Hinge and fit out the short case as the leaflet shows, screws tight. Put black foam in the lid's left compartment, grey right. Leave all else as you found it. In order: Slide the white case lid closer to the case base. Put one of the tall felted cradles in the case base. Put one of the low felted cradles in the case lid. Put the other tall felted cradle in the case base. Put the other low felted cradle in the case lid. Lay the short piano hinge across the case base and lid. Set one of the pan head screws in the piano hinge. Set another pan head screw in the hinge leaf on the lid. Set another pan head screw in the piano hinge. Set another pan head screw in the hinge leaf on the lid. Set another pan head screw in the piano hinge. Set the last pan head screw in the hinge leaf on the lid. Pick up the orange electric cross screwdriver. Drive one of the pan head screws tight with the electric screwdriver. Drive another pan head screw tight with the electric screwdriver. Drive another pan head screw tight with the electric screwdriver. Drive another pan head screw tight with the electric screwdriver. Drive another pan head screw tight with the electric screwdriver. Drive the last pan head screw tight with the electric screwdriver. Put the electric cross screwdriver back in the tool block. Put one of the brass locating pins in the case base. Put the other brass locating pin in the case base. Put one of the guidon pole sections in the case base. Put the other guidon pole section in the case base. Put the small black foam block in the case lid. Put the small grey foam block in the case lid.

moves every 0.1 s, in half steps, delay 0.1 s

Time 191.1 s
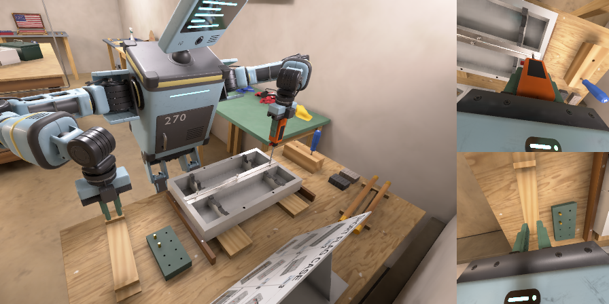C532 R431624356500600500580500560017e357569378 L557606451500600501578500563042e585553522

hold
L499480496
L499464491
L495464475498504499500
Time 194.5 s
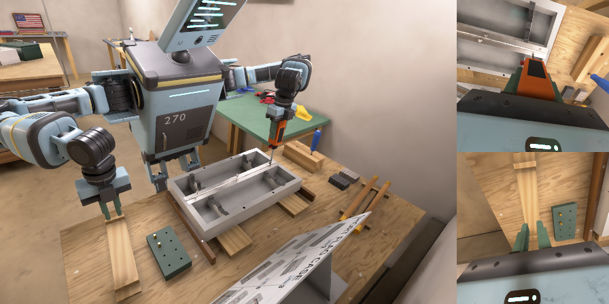C532 R431624356500600500580500560017e357569378 L555605444501600500580499560042e584552515

hold
hold
L500514500
L500516500
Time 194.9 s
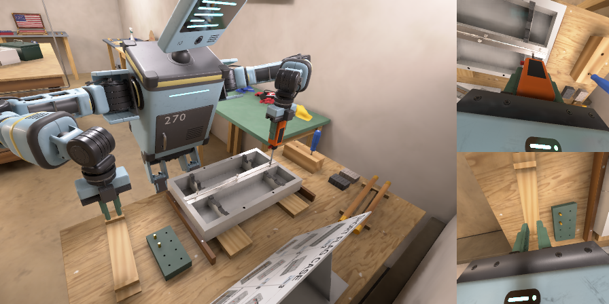C532 R431624356500600500580500560017e357569378 L555605444501600500580499560042e584552515

L500518500
hold
L500518500
hold
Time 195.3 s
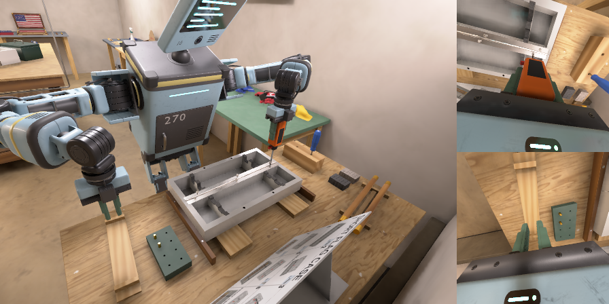C532 R431624356500600500580500560017e357569378 L555606444501600500580499560042e584552515

L500518500
L500518500
L500518500
hold
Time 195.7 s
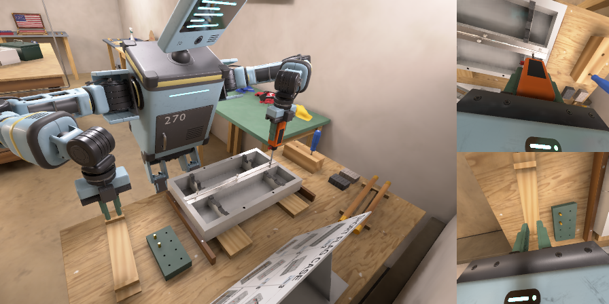C532 R431624356500600500580500560017e357569378 L555606444501600500580499560042e585552515

L503518499
hold
L500518500
L500520500
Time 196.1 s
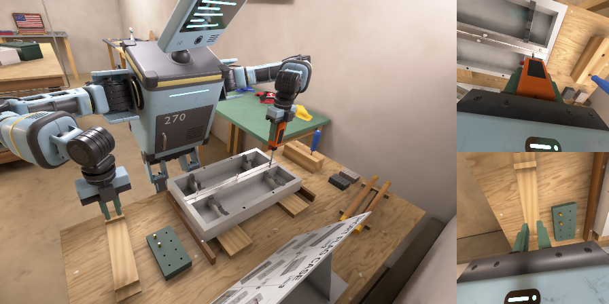C532 R431624356500600500580500560017e357569378 L555606444501600500579499561042e585552515

hold
hold
hold
hold
